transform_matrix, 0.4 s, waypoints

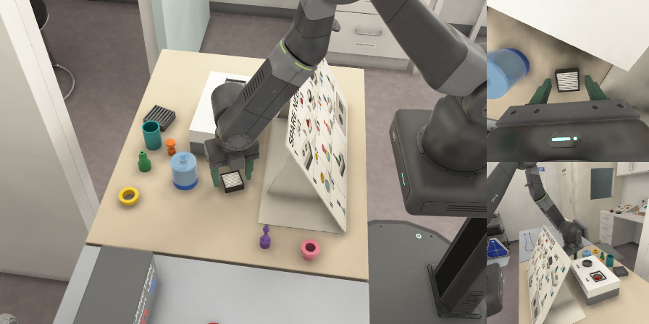R 548 26 825, 0 0 -100, -95 -32 0, 66. Base. Camera 511 755 1737, 1 -65 -76, -100 -3 1
matrix: 0.322 -0.947 -0.001 0.548 -0.947 -0.322 0.000 0.026 0.000 0.001 -1.000 0.825; gripper: 0.066
base: 0.000 0.000 0.000

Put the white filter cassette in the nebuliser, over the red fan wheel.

matrix: 0.330 -0.944 -0.003 0.547 -0.944 -0.330 -0.001 0.026 0.000 0.003 -1.000 0.821; gripper: 0.042
